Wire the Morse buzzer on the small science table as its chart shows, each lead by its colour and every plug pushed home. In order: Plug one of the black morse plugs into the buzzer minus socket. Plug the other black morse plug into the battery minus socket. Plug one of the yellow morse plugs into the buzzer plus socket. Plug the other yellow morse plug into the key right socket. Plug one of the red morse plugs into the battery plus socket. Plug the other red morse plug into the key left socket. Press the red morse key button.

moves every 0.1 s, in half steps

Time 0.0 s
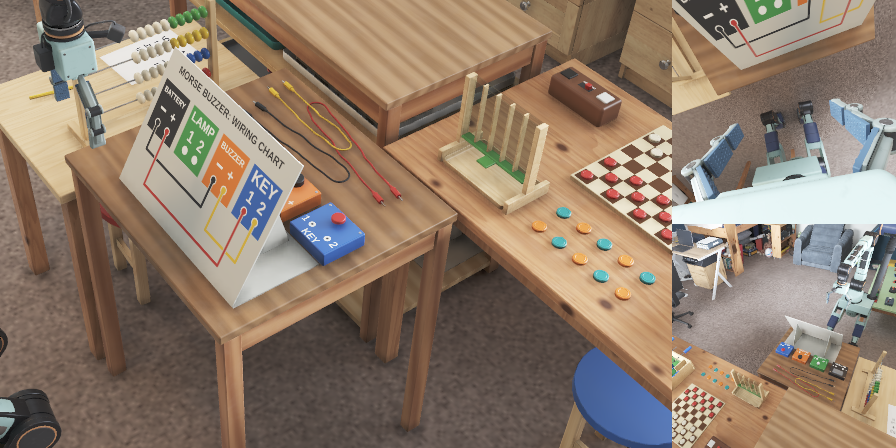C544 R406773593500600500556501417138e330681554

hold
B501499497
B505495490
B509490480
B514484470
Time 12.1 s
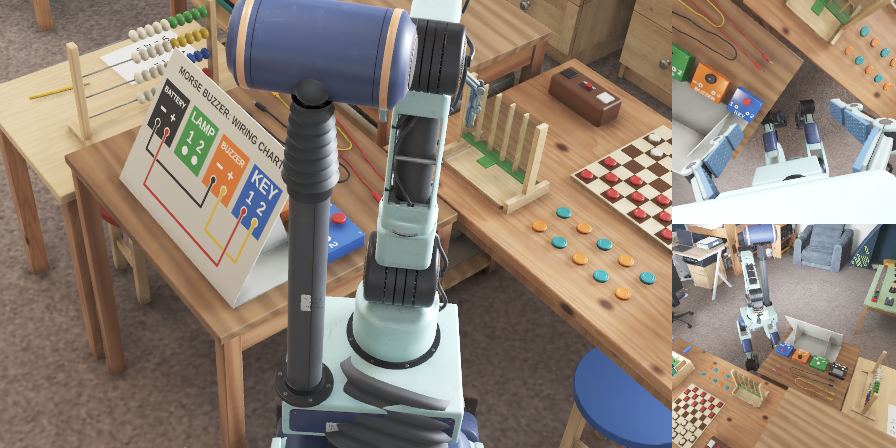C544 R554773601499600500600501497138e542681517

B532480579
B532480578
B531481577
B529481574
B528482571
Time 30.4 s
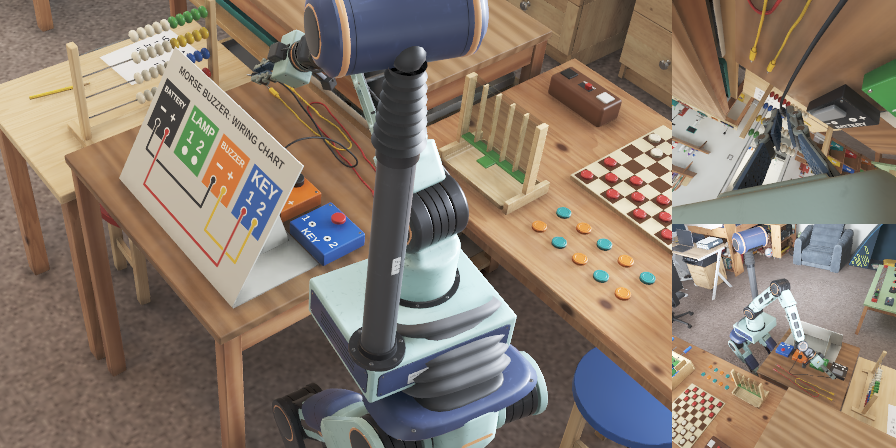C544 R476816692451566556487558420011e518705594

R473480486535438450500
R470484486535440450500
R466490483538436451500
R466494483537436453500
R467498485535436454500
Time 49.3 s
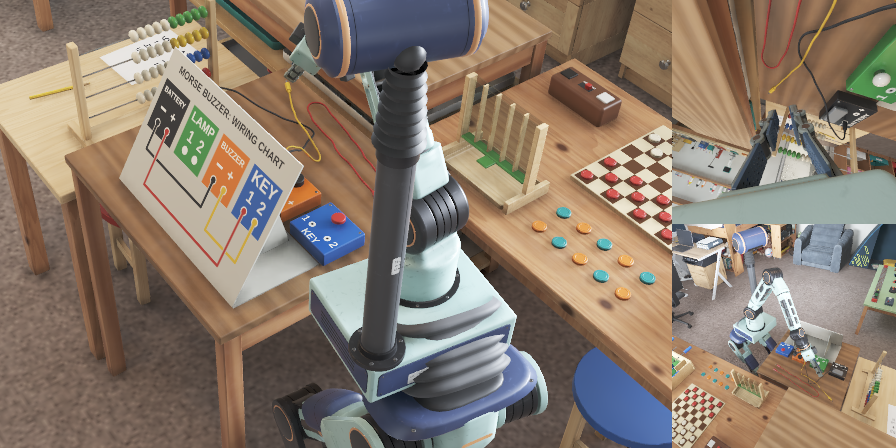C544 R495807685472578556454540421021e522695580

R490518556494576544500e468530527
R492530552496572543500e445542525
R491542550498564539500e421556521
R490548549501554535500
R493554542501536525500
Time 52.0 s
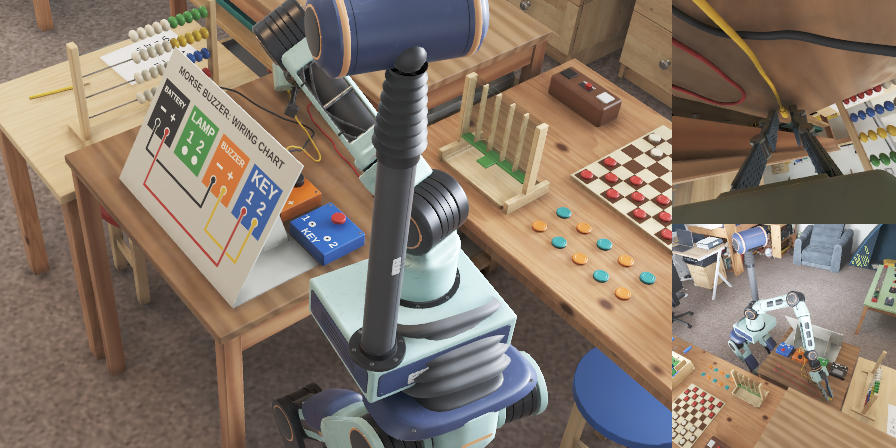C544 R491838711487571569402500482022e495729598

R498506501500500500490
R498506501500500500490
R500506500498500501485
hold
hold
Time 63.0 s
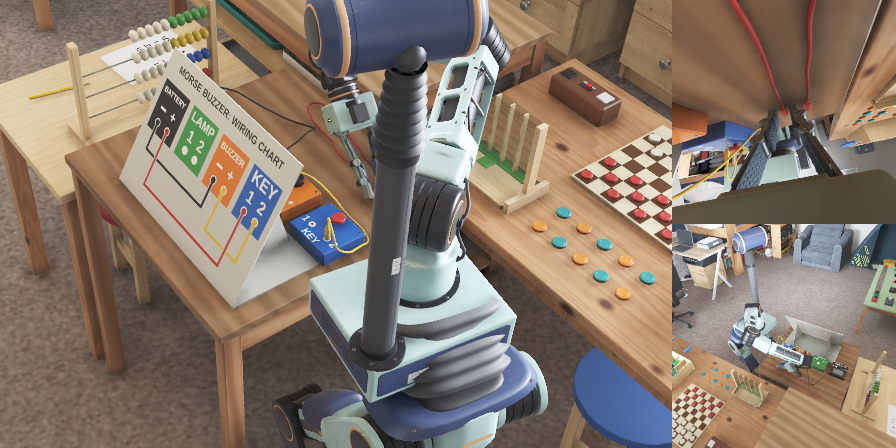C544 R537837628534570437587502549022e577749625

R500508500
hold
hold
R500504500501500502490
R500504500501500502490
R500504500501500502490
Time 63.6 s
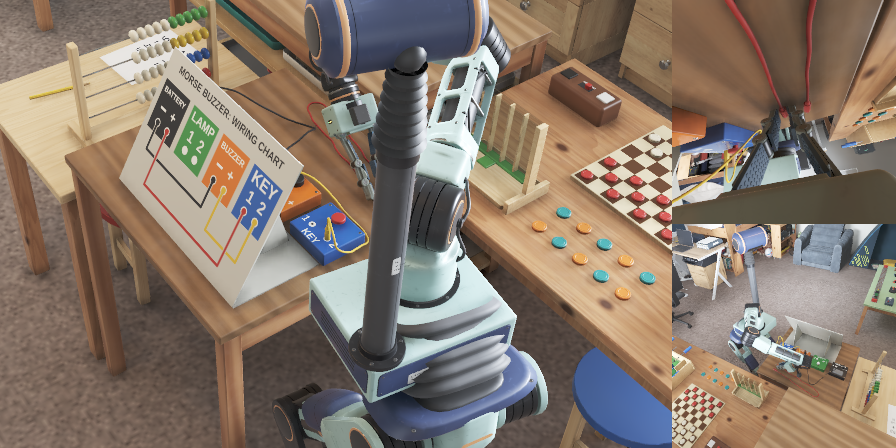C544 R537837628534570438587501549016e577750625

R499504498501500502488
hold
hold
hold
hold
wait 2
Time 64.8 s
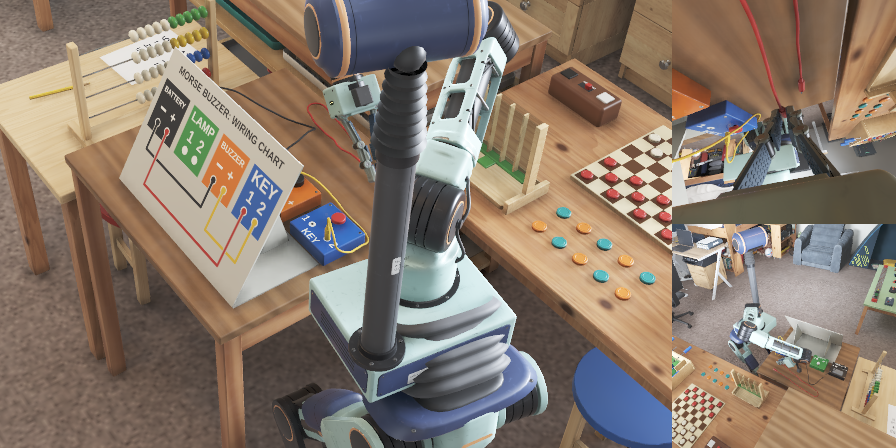C544 R537823628532574441587502550010e580739621

R469400515527500521500
R440424528536498527500
R412452541539498532500
R399480549542498533500
R393494551545498533500
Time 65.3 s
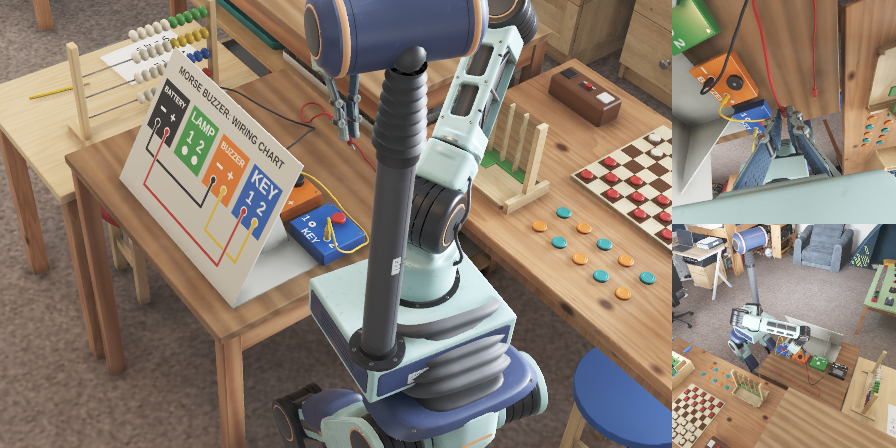C544 R519806636512594469585507552010e584723611

R391500552547498534500
R394502552547498534500
R394502552547498534500
R391504552549498533500
R393504551549498533500
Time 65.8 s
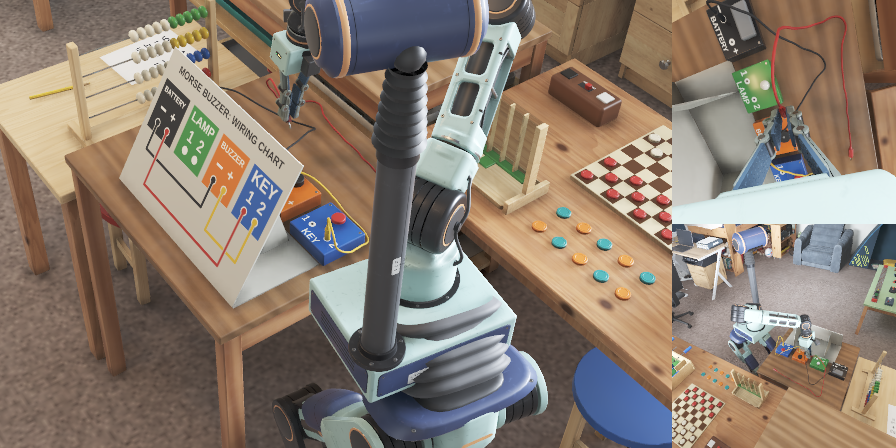C544 R493806649486599508582507557010e581719609

R394504552548498531500e473488503
R394506552550498530500e458488508
R394510550547498530500
R398520545539496525500
R411534542531496519500e442544546
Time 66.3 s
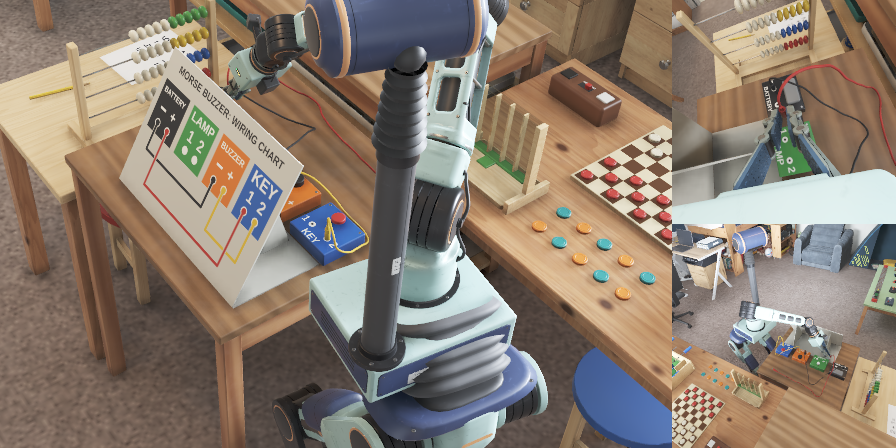C544 R462808663460578548580503561011e569717612

R436548530519500512500e458560550
R462554519509500506500e472558541
R485546510e485542526
R496534505e493528516
R500516500
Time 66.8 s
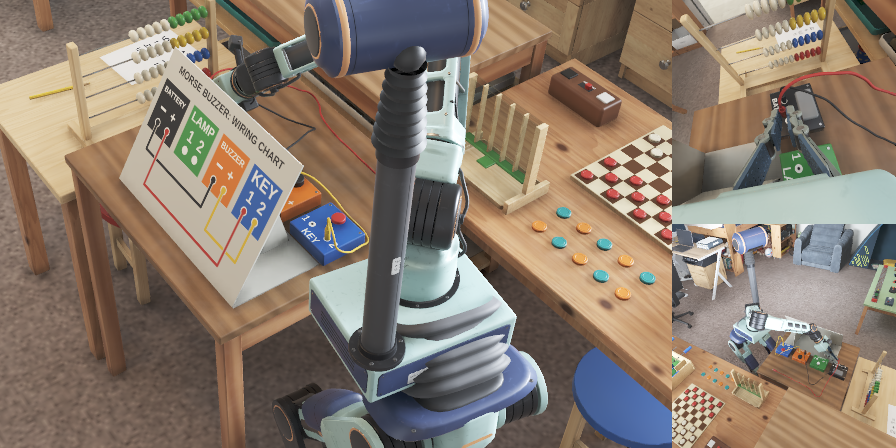C544 R453820668456571555579502561010e562729621

hold
hold
hold
hold
hold
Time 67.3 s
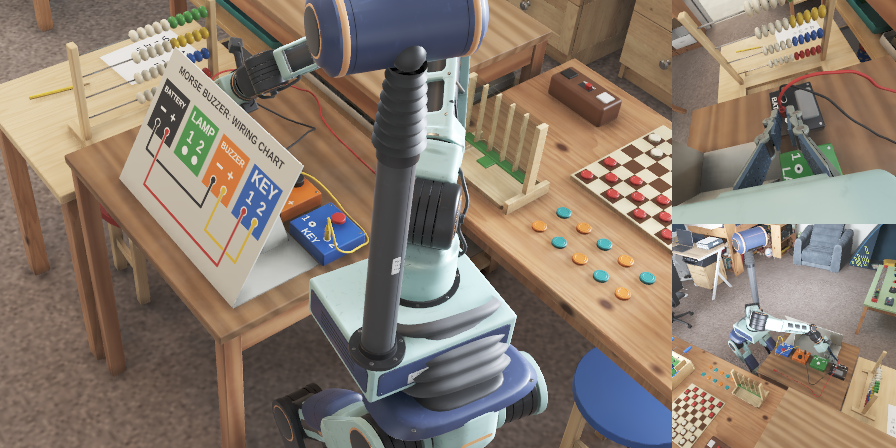C544 R453820668456571555579502561010e561730621

hold
R498512501503500501500
R498524501
R498524501
R500516500
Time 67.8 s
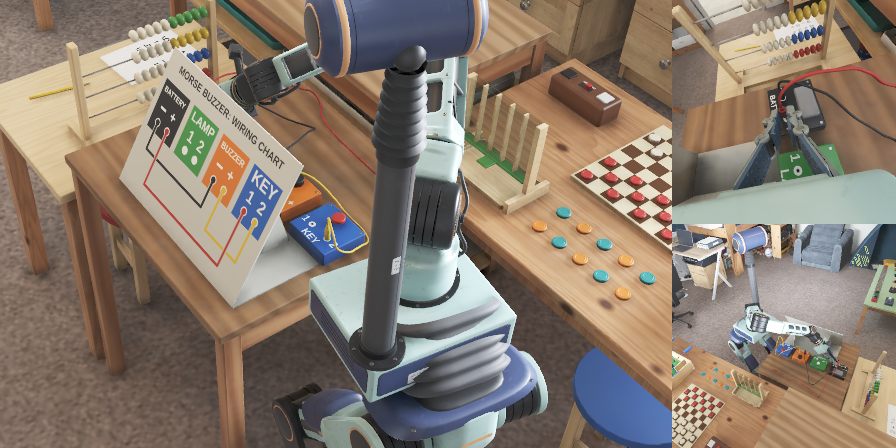C544 R453824668456570556579501561010e561733623

R500514500
R500518500
R500522500
R502528499e499526510
R502530499
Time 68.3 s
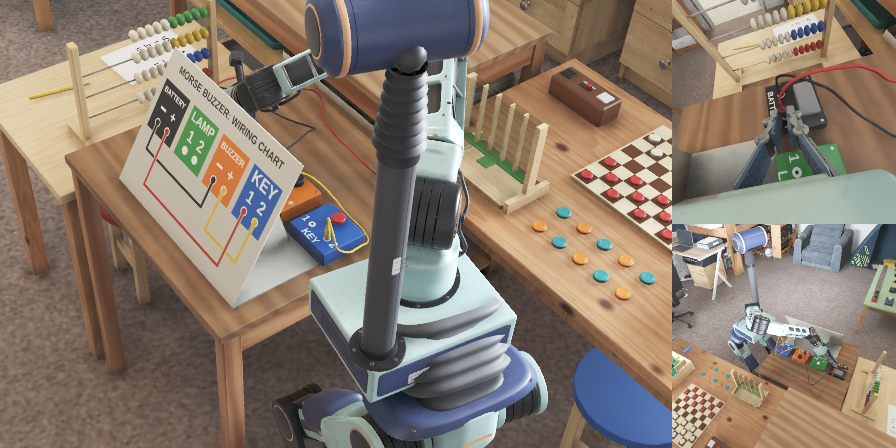C544 R453828669456570556579501561010e561736624

R501532497
R502530499
R502522499
R502514499
R500508500
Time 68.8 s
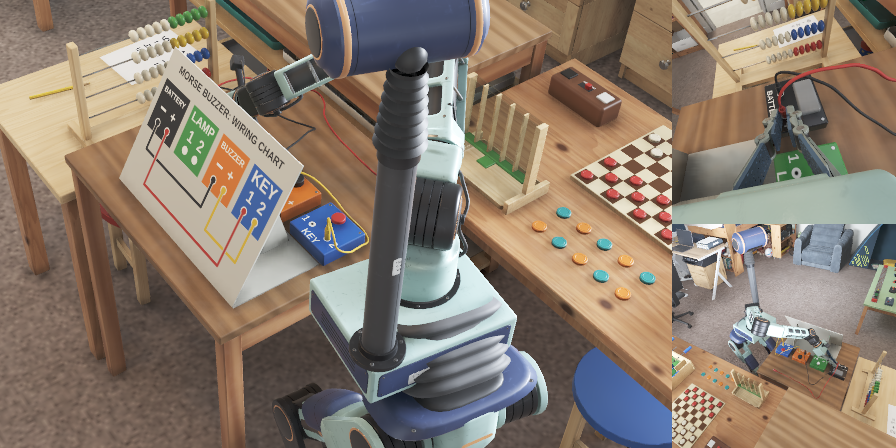C544 R453829669455569557579501561010e561738625

R500506500
hold
hold
hold
hold
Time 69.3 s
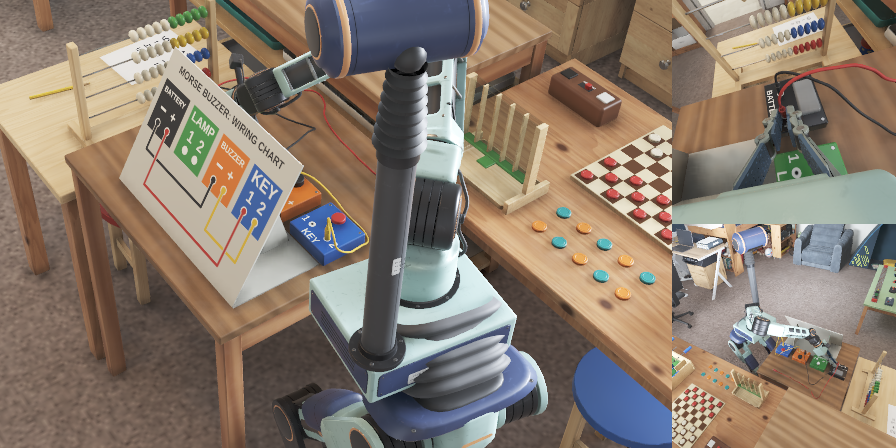C544 R453829669456570556579501561010e560737624

hold
hold
hold
hold
hold
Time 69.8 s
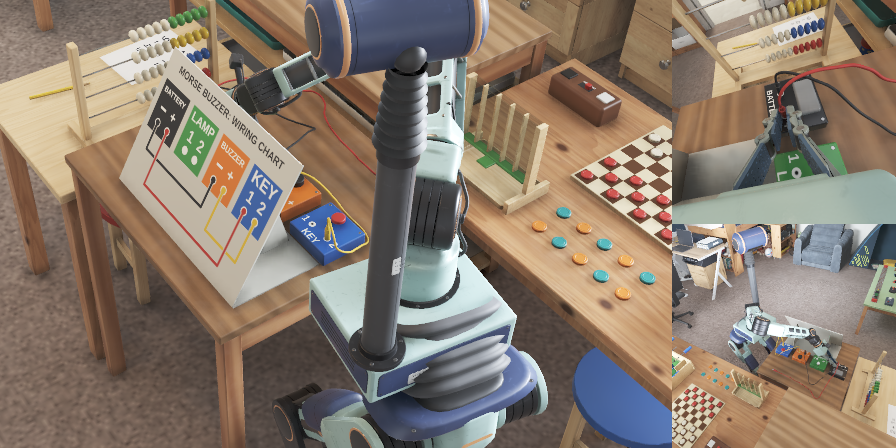C544 R453829669456570556579501561010e560737624

hold
hold
R502506499499500498511
hold
hold
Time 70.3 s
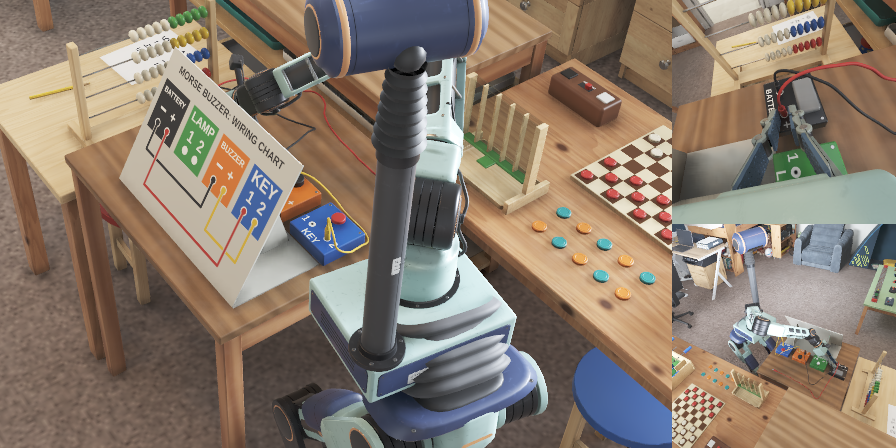C544 R453830668456570556579501561021e560737624

hold
R502494496
R511478488501500502500e516486492
R529460479500500500500e533468482
R556456469493502497500
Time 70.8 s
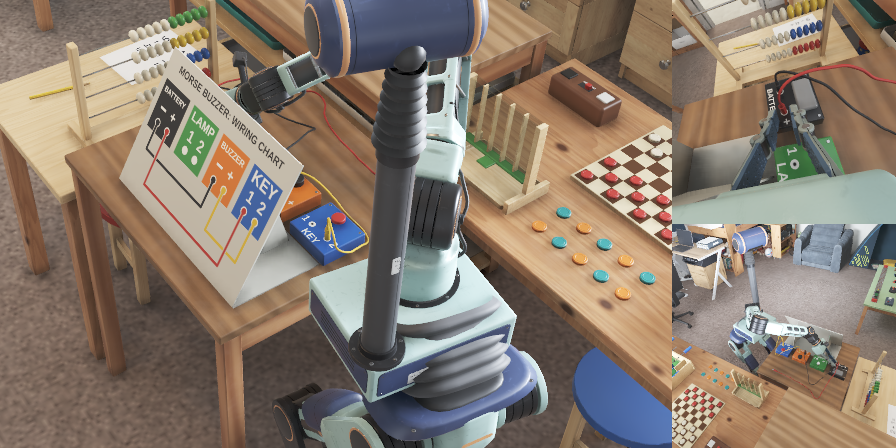C544 R455826667456570556579501561022e564733622

R575462465484502493500
R582476470471502488500e551434447
R581486478461502482500e557478467
R584490480454502479500e564518489
R591494476447504476500e555534501
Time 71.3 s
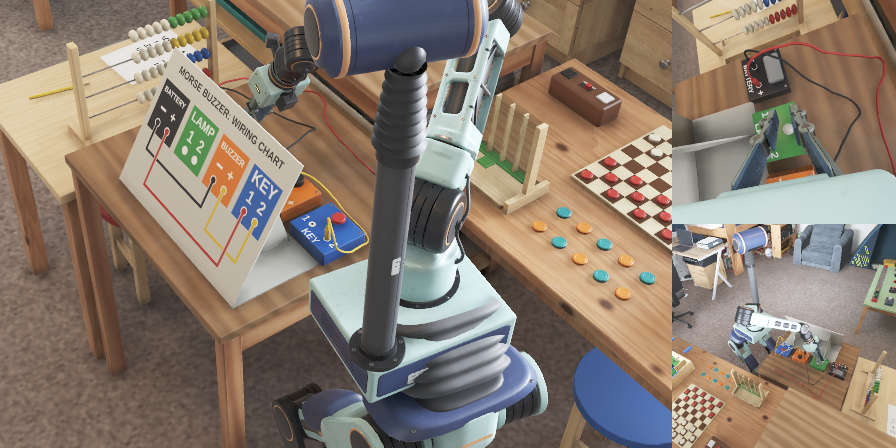C544 R478818659467587535581507558022e579723612

R596496476444504474500e534534509
R596498476444504471500e512532516
R596500476446504470500
R596500476445504468500
R596500476447504467500
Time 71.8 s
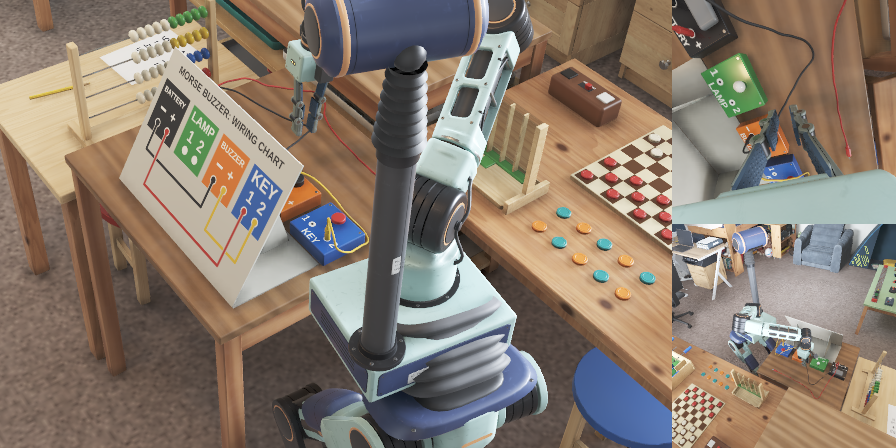C544 R503817652492599488586513550022e583731616

R596502476447504465500
R597502477449504464500
R595504478451504462500
R597508475453504463500e464534525
R596516473460502466500
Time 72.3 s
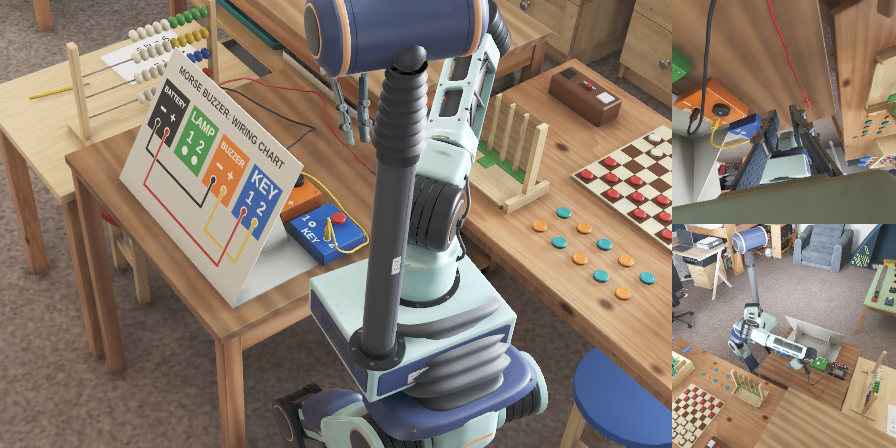C544 R527818647517584449590508542022e576740622

R579526472473500476500
R559534473487500487500
R537534477494500494500
R519528486
R506516494
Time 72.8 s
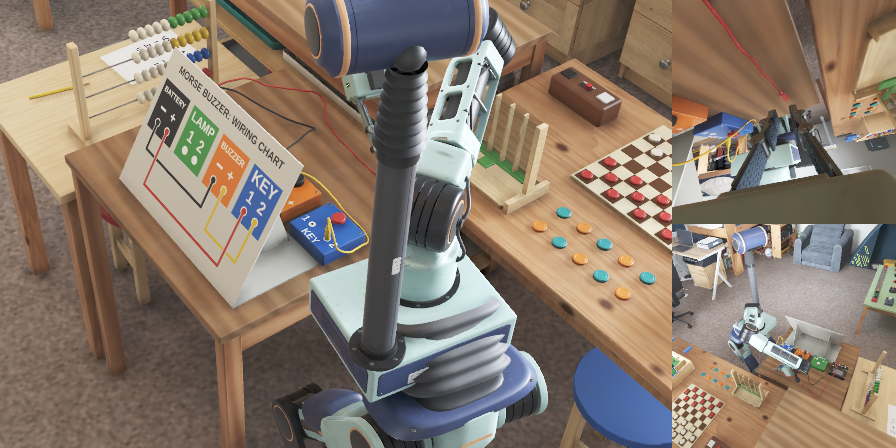C544 R543825640527571435591502540022e579745623

R502506499
hold
hold
hold
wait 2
R504510491500492500500
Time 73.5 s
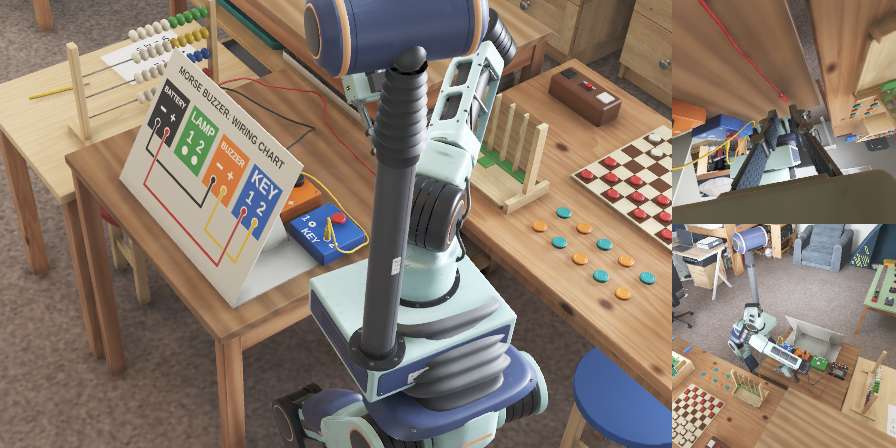C544 R543827639528571435591502541022e579745623

R507522481500484500500
R511532476499478498500
R511536476499476498500
R506534482500482500500
R504528488500492500500
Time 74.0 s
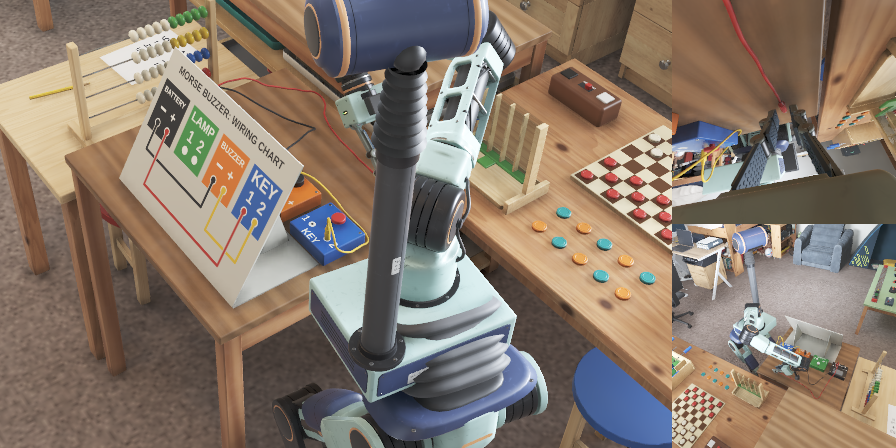C544 R546835634539570441582501557022e579747624

R504520495
R502514499
hold
hold
R500504500500500500490
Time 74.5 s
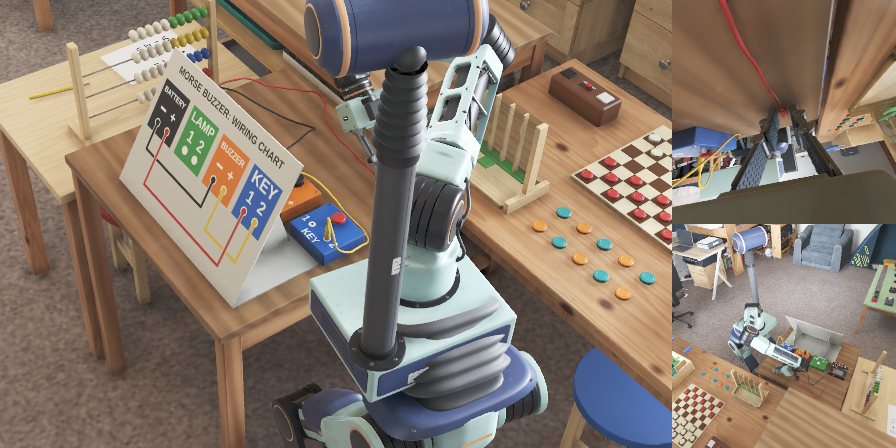C544 R546837633540570441582501557022e579748624

R500504500500500500490
R500504500500500500490
R500504500500500500488
hold
hold
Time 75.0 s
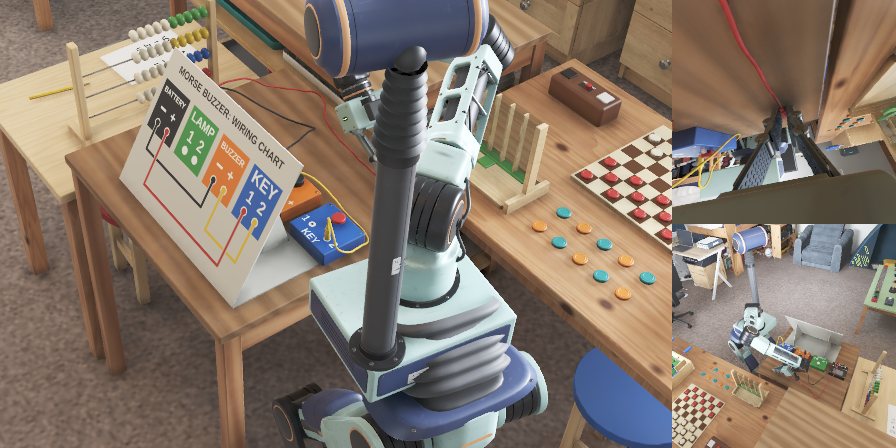C544 R546838633540570441582501557010e579748624

hold
hold
R500480500
R500452500501502497500
R500424500509514487500
